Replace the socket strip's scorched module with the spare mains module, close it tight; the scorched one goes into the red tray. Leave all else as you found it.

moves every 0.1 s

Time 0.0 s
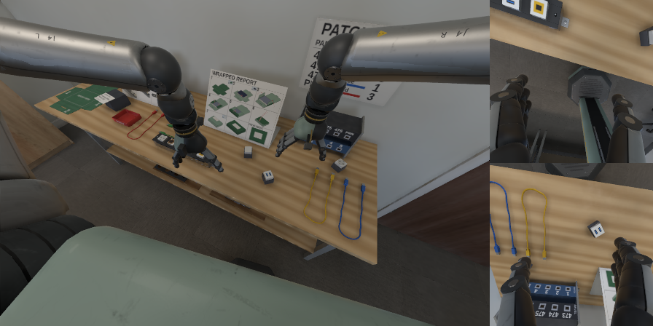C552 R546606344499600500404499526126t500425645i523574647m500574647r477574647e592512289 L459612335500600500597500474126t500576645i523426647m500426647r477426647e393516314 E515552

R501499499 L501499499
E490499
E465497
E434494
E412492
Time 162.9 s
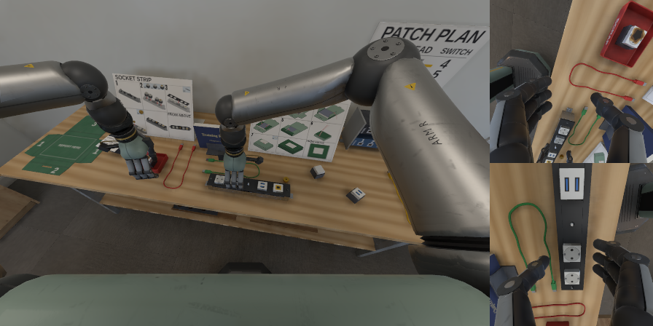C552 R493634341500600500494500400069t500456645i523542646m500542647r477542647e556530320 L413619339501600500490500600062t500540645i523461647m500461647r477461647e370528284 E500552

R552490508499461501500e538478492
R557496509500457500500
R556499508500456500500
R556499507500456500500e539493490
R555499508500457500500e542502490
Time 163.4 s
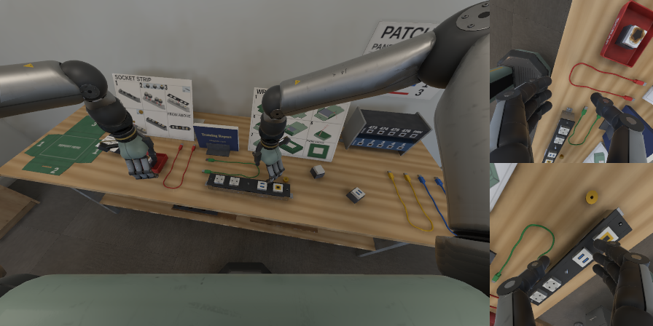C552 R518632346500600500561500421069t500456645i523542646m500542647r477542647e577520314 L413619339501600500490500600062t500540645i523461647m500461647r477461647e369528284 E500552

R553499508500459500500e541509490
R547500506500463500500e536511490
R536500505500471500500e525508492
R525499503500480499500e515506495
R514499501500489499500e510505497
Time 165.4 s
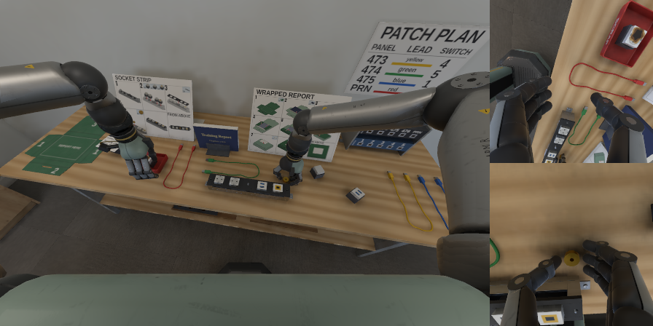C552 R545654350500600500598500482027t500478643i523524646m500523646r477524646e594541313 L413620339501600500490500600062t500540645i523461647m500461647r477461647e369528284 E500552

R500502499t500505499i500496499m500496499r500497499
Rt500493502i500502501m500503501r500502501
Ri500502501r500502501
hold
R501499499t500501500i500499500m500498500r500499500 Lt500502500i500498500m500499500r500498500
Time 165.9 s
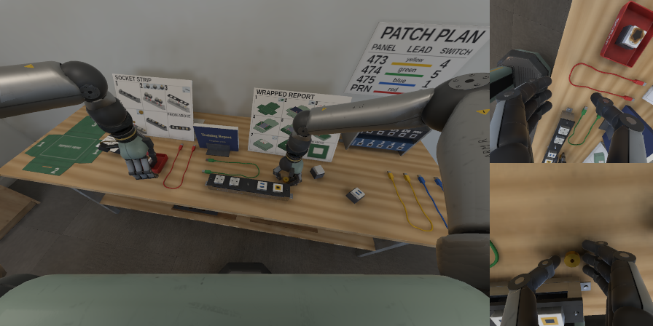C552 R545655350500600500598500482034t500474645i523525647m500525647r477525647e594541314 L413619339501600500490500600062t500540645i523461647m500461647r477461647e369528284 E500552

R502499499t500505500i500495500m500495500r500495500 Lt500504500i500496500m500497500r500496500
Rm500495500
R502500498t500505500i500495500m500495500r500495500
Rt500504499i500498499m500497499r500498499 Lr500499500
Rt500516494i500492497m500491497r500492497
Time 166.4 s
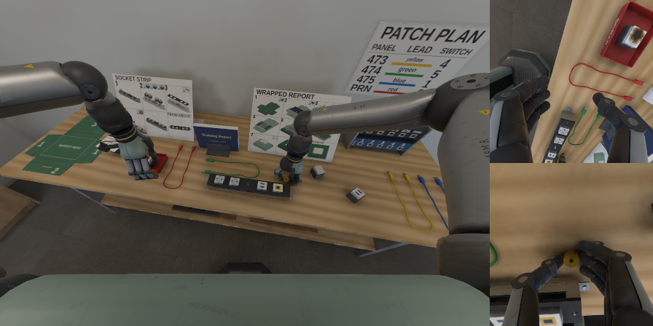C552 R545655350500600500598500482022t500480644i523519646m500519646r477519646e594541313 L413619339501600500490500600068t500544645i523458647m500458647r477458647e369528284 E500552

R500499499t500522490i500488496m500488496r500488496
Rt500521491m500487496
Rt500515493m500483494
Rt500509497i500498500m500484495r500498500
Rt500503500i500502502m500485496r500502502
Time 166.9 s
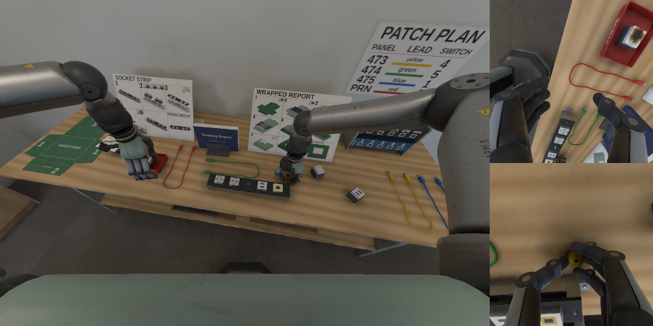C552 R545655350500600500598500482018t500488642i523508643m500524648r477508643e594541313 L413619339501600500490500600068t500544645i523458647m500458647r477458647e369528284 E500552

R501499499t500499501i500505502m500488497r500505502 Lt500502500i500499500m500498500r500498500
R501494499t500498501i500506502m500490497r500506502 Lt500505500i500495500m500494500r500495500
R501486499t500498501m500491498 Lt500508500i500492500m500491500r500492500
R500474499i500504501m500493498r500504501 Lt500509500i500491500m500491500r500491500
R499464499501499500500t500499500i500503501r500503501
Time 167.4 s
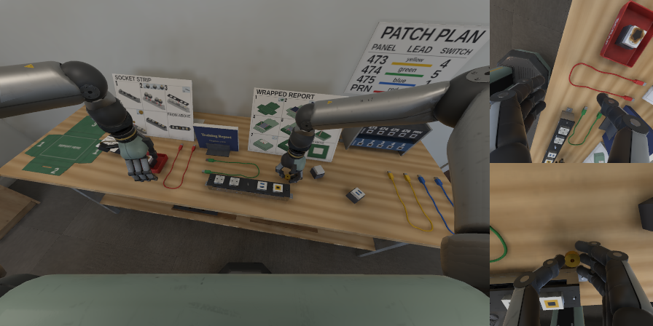C552 R545647350500600500598500482021t500481645i523515645m500520647r477515645e596538312 L413619339501600500490500600084t500552645i523450647m500449647r477449647e369528284 E500552

R495460498501494500500m500496499
R486461496500486500500
R470473492499472500500t500502499m500496499 Li500499500
R456487488499459500500t500504499m500495499e464484511
R449496486500453500500t500505499i500499500r500499500
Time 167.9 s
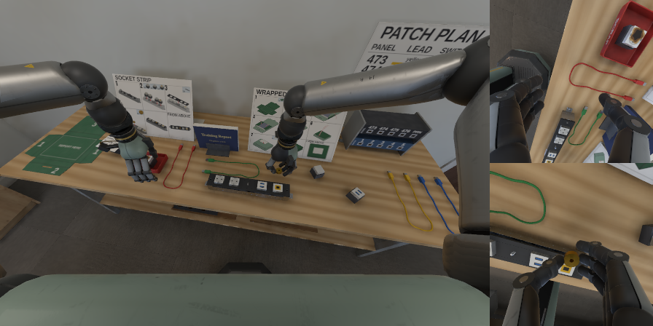C552 R533633347500600500598500521021t500480645i523516646m500519647r477516646e589527313 L413619339500600500490500600088t500554645i523448647m500448647r477447647e369528284 E500552

R448498485500452500500t500506499
R452499486500456500500t500505499m500494498
R456499487500459500500t500503499m500495498
R464500489500465500500t500501499
R472500491500473501500i500501500r500501500
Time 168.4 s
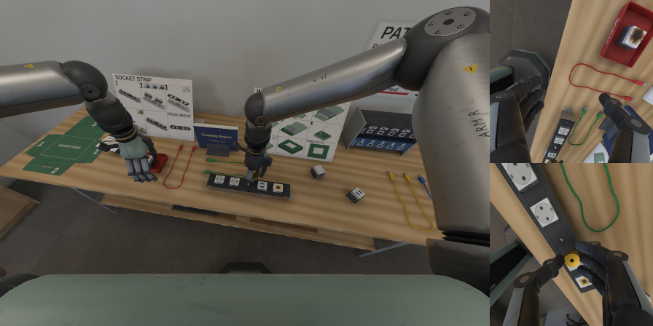C552 R508633341501600501553499585020t500481645i523515646m500519647r477515646e567522317 L413619339501600500490500600088t500554645i523447647m500448647r477447647e369528284 E500552

R482499494500482501500t500501500m500496499
R490499497500490501500
R496499498500495500500m500496499
Rt500503499
hold
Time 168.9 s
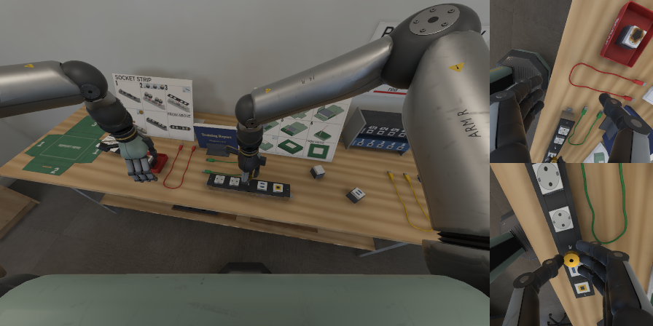C552 R502633339500600500536499593021t500480645i523516646m500519647r477516646e562522317 L413619339501600500490500600089t500554645i523447647m500448647r477447647e369528284 E500552

Rt500502499m500497499
R501500499500499501500t500503499m500496499
R500506498500490501500t500508497i500498499m500494498r500497499
R500512498499482500500t500513495i500495498m500491497r500495498
R500513498499486500500t500516493i500493498m500488496r500493498
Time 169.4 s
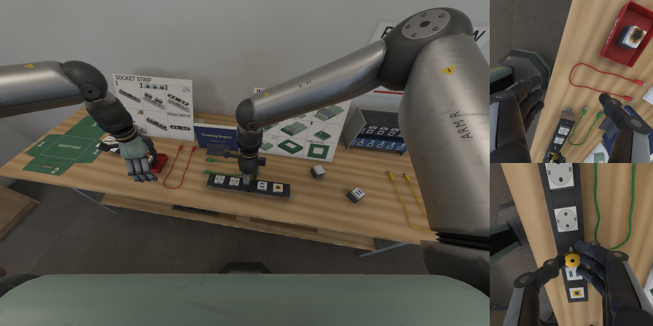C552 R502637339500600499520501598019t500483644i523513645m500520647r477513645e561523318 L413619339501600500490500600089t500554645i523447647m500448647r477447647e369528284 E500552

R500511498t500514495
R501509499t500511496m500485495
R501506500501500500500t500508497i500499500m500487496r500499500
R501503500t500505499i500501501m500488497r500502501
R501502500t500502500i500503501m500489497r500503501
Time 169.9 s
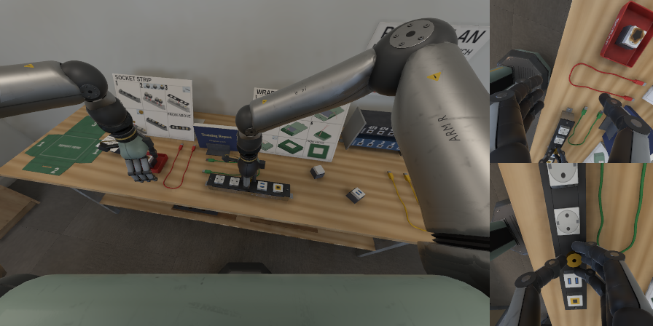C552 R502641339500600500518500598019t500485644i523510644m500522648r477510644e560525319 L413619339501600500490500600089t500554645i523447647m500448647r477447647e369528284 E500552

R500501499t500501500i500504501m500490497r500504501
R500500498t500501500i500504501m500491497r500504501
R501500497t500501500i500503501m500492498r500503501
R502500497t500501500m500493498
R502501498t500501500
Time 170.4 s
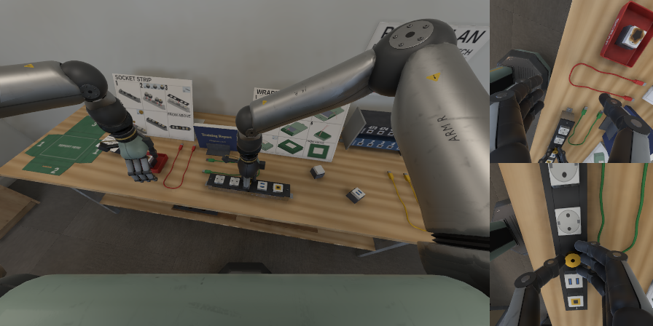C552 R502641339500600500518500598020t500482645i523514646m500520647r477514646e560526319 L413619339501600500490500600089t500554645i523447647m500448647r477447647e369528284 E500552

R502501500i500501501r500501501
R501501500
Rt500502499i500501500m500495499
R500501500i500501500m500496499r500501500
R500501500t500502499
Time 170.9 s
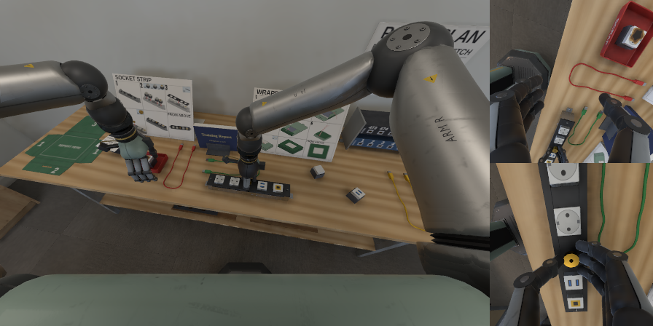C552 R502642339500600500518500598021t500480645i523516646m500518647r477516646e560526319 L413619339501600500490500600089t500554645i523447647m500448647r477447647e369528284 E500552

hold
Rt500505499i500499500m500496499r500499500
Rt500507498m500495499
R501500499t500508497i500498499m500494498r500498499
R501500499500501500500t500507498m500495499
R501499500500509500500t500505499
R501499500500521500500t500505498
R502499500500537500500
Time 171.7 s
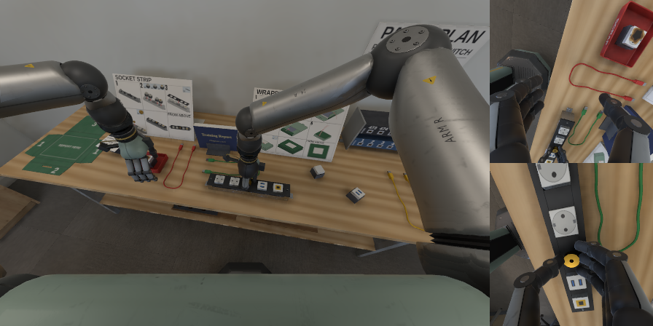C552 R502642339500600500528500596020t500481645i523514645m500518647r477514645e560528320 L413619339501600500490500600089t500554645i523447647m500448647r477447647e369528284 E500552

R502499499500551500500t500505498i500501500r500501500e507513503
R501499499500557500500
R501499499500558500500t500507498i500500501m500494498r500500501
R501499499500558500500t500508497i500499500m500493498r500499500
R501499499500557500500i500498500r500498500
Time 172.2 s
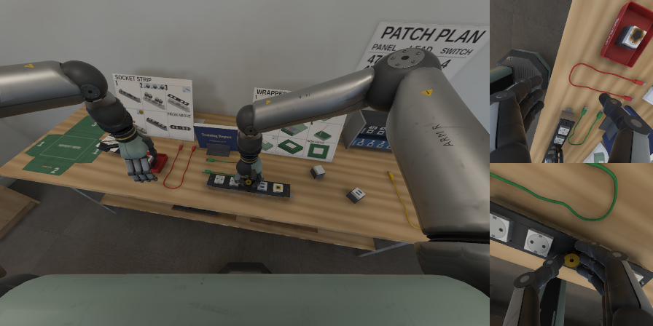C552 R502642339499600500598501522020t500481645i523514646m500519647r477514646e565536321 L413619339501600500490500600089t500554645i523447647m500448647r477447647e369528284 E500552

R501499498500559500500t500507498
R501499498500558499500t500506498i500499500m500494498r500499500e502511501
R500499498500558499500t500505499i500501500r500501500
R500499498500557500500t500504499m500495498e499504501
R500499498500558500500t500503499i500502500r500502500e500502501
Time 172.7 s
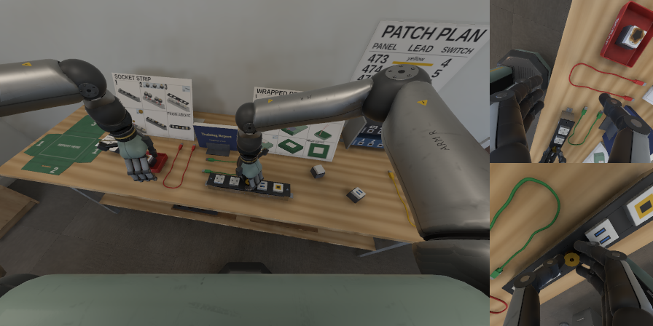C552 R502642338500600500564500423020t500481645i523514646m500519647r477514646e567541321 L413619339501600500490500600089t500554645i523447647m500448647r477447647e369528284 E500552

R500499498500558500500i500502501m500495499e497498500
R500499498500559500500t500502500
R500499499500559500500t500505498i500500501e498499500
R501499499500558500500t500506498i500499499m500494498r500499500
R501499499500559500500t500505498i500499499m500495498r500500501e498498500
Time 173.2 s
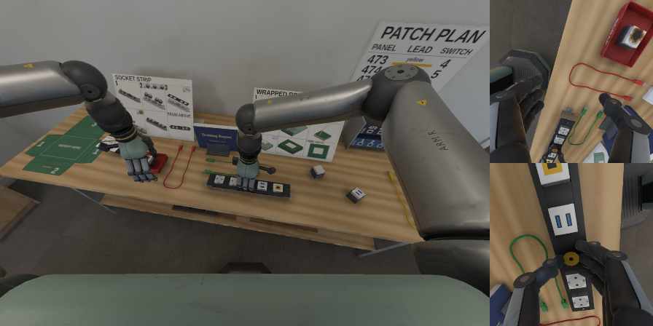C552 R502642339500600500462500408021t500480645i523515646m500519647r477515646e567542321 L413619339501600500490500600089t500554645i523447647m500448647r477447647e369528284 E500552

R500499499500558500500e498499500
R500499499500557500500i500501500e497499500
R500499499500559500500e498501500
R500499499500558500500t500507498i500499500r500499499e497498500
R500499498500558500500t500508498e498500500
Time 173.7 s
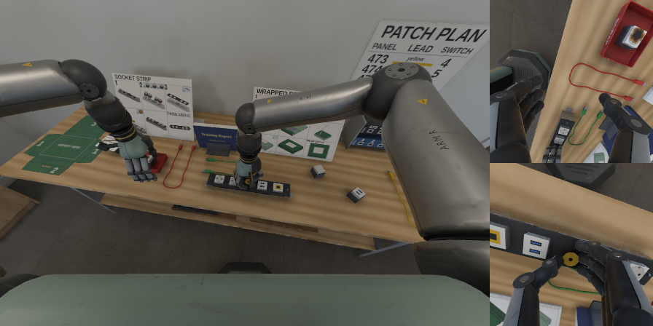C552 R502641339500600500400500492021t500480645i523515646m500518647r477515647e566540321 L413619339501600500490500600089t500554645i523447647m500448647r477447647e369528284 E500552

R500499499500557500500t500509497m500495499r500499499e501505501
R500499499500558500500e501504501
R499499499500559501500t500508498e500503500
R499499499500559500500t500507498e499503500
R499498499500553500500e499502500
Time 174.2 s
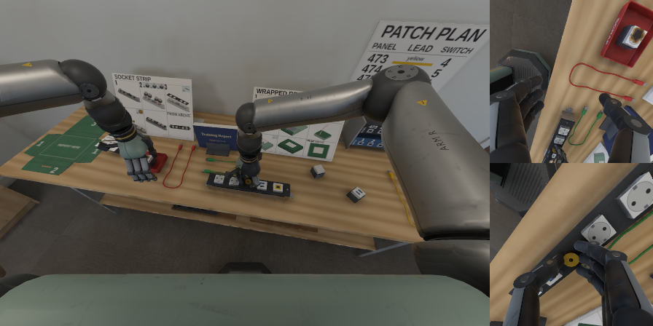C552 R502641339500600500437500578020t500480645i523514646m500518647r477514646e567541321 L413619339501600500490500600089t500554645i523447647m500448647r477447647e369528284 E500552

R499499500501534500500t500506498i500501500r500501500
Rt500505499m500496499
R499498500500502501500t500504499r500501501
Ri500501501
R500499500t500503499i500501500m500497499
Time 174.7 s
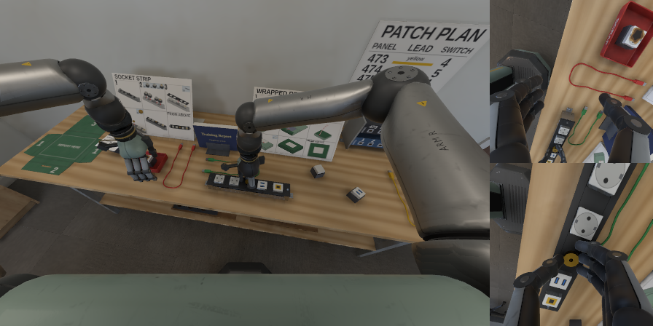C552 R502641339500600499474500597021t500480646i523515646m500518647r477515646e567541322 L413618339501600500490500600089t500554645i523447647m500448647r477447647e369528284 E500552

R500499500500497500500t500501500i500499500m500499500r500500499
R500499500501493500500t500500499i500500499m500501500
R500497500501484500500t500499500
R501495499500474500500i500502500m500502500r500501500e497488499
R501496499500460500500t500499500r500502500e496486499
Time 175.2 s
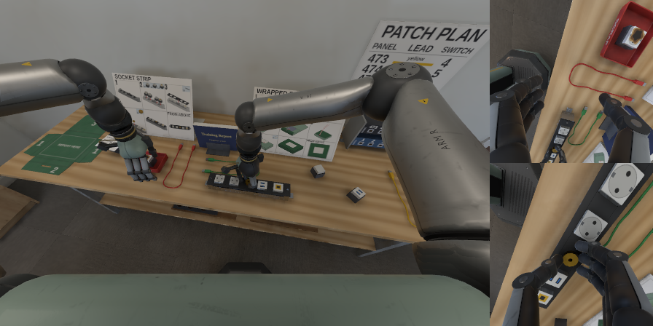C552 R502640339500600500453500588024t500478646i523515645m500519647r477515645e566539321 L413619339501600500490500600089t500554645i523447647m500448647r477447647e369528284 E500552

R501498499500448501500t500497500i500504501m500504500r500504501e496487499
R501499499500443501500t500496499i500506500m500504499r500506500
R501499499500443500500i500506501r500506501e492486498
R501499499500442500500t500499499
R501499499500443500500e491485497
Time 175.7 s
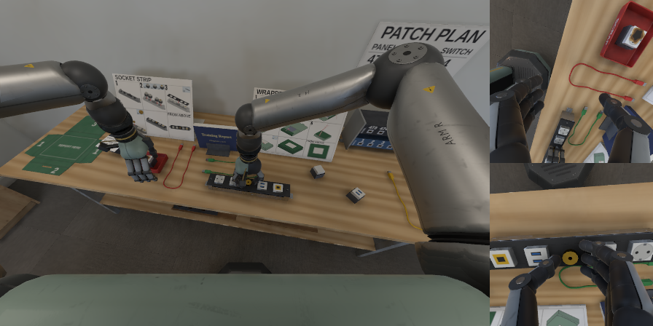C552 R502641339500600500401500516031t500474645i523521646m500523647r477521646e563532320 L413619339501600500490500600089t500554645i523447647m500448647r477447647e369528284 E500552

R502499499500442500500t500501500
R502499499500444500500r500501500e491486497
R502500499500443501500m500499500
R502500498500443501500e489486496
R502499499500442500500
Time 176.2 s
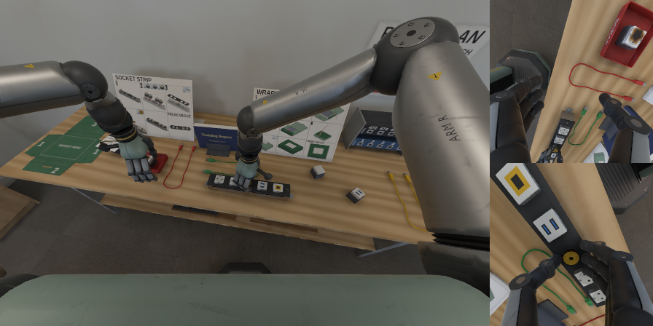C552 R502641339499600500448499415030t500475645i523522647m500523646r477523647e559524318 L413619339501600500490500600089t500554645i523447647m500448647r477447647e369528284 E500552

R501498499500443500500e492492497
R501499499500443500500e496497499
R501500499500442501500e499501500
R501500499500443501500e500502501
R501500499500442501500e499501500
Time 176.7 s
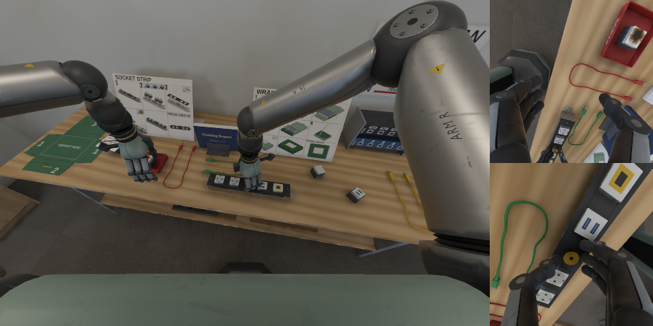C552 R502641339500600500540500408030t500475645i523522647m500523646r477523647e557521317 L413619339501600500490500600089t500554645i523447647m500448647r477447647e369528284 E500552

R501499499500442500500e499500500
R501499499500443500500e500502501
R501499499500443501500e501502501
R501499500500443501500e501503501
R501499500501442500500e498500500
